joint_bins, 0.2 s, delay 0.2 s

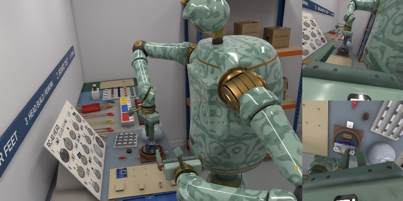R joints 103 45 -131 135 -134 72 -131, 302 -194 94, 2 0 -100, 44 -90 0, 22. L joints -21 60 -10 129 158 -60 93, 243 144 208, 2 -100 -1, -100 -2 0, 110. Torso joints 375. Base. Camera 380 923 718, -8 -92 -37, -99 11 -7

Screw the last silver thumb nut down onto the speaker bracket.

128 128 128 128 128 128 128 30 128 128 128 128 128 128 128 255 128 128 128 128
